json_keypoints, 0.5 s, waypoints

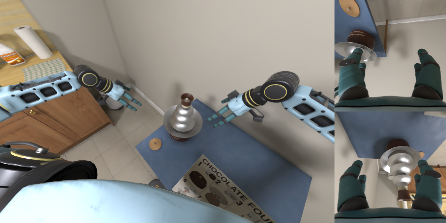R 469 -135 1056, 18 36 -92, -89 45 -1, 112, tips 19 -66 131, 19 66 131, -19 66 131, -19 -66 131. L 465 306 1031, 41 -34 -85, 64 77 -1, 112, tips 18 66 131, 19 -66 131, -19 -66 131, -19 66 131. Base. Camera 125 20 1462, 57 15 -80, 26 -97 0
{"right": {"points": [447.2, -177.7, 1165.9, 528.2, -164.5, 1056.4, 410.5, -105.4, 1055.7], "thumb": [18.6, -65.8, 130.8], "index": [18.6, 66.1, 131.1], "middle": [-18.6, 66.0, 130.9], "ring": [-18.6, -65.9, 130.9]}, "left": {"points": [416.4, 347.7, 1132.7, 507.2, 357.2, 1030.7, 423.1, 255.8, 1031.5], "thumb": [18.3, 65.7, 131.1], "index": [18.6, -65.8, 131.2], "middle": [-18.6, -66.5, 130.7], "ring": [-18.6, 66.3, 130.6]}, "base": [0.0, 0.0, 0.000]}

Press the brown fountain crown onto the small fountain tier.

{"right": {"points": [437.0, -255.4, 1134.2, 522.2, -221.6, 1032.5, 399.9, -172.7, 1031.6], "index": [18.6, 65.6, 131.0]}, "left": {"points": [416.6, 347.9, 1132.7, 507.6, 356.8, 1030.8, 422.7, 256.1, 1031.3], "thumb": [18.4, 65.7, 131.4], "index": [18.6, -66.1, 131.3], "middle": [-18.6, -66.7, 130.4], "ring": [-18.6, 66.1, 130.7]}, "base": [0.0, 0.1, 0.000]}
